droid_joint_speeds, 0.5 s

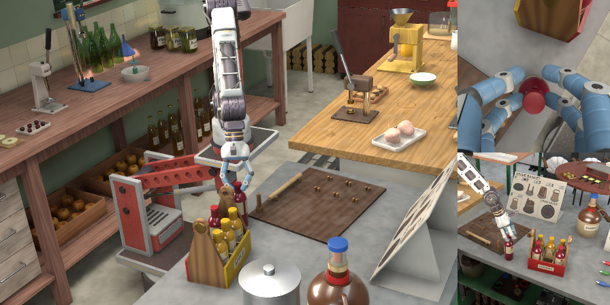R joints 55 13 131 -8 15 102, 559 -402 158, 18 -33 -93, -87 -49 0, 19, tips 18 -17 146, 18 17 147, -18 19 147, -18 -19 147. Torso joints 385. Base. Camera 1475 -1805 1110, -50 75 -44, 85 52 -8

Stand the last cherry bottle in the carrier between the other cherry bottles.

[0.00, 0.00, 0.00, 0.00, 0.00, 0.00, 1.00, 0.000, 0.020, -0.008, 0.000, -0.026, -0.009, 0.000, -0.031, -0.011, 0.000, 0.031, -0.011, 0.000, 0.000, 0.000, 0.000]
